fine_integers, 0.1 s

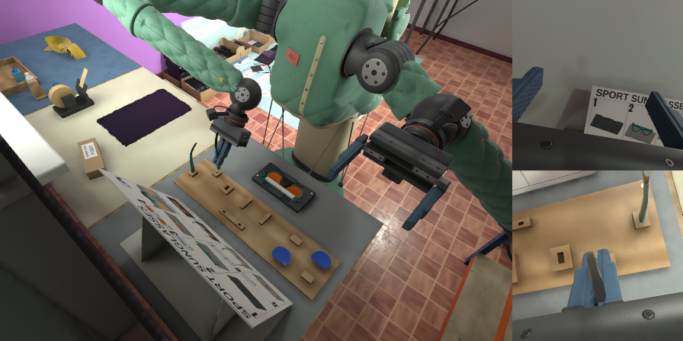R 572 63 74, 57 7 -82, 8 -100 -3, 3. L 625 495 394, 100 2 -9, 2 -100 -1, 110. Camera 923 553 719, -48 -45 -75, -72 69 5
57190,6276,7364,-29478,-1117,-9255,342,62494,49484,39424,-23011,-177,-21121,11000

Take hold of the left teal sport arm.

55667,9818,8518,-29477,-1110,-9267,0,62459,49554,39415,-23003,-172,-21129,11000
